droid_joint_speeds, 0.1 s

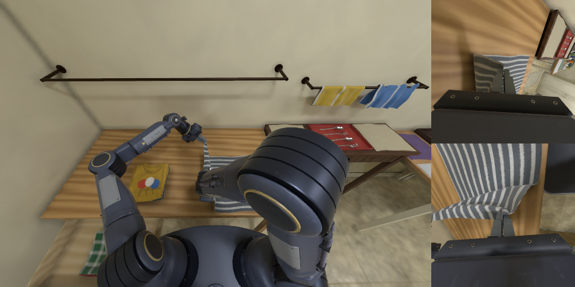R joints -73 42 -26 126 -32 17 173, 330 42 971, 36 6 -93, -93 6 -35, 2. L joints 33 78 75 72 120 -64 -142, 610 67 980, 10 -65 -76, 11 -75 65, 2. Torso joints 586. Base. Head 0 49. Camera 51 2 1597, 66 0 -75, 0 -100 0

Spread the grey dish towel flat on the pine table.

[-0.16, 0.43, -0.09, -0.15, 0.47, -0.28, -0.24, 1.00, 0.12, 0.08, -0.07, -0.05, -0.06, -0.05, -0.24, 1.00, 0.009, 0.000, 0.000, 0.00, 0.00, 0.00]
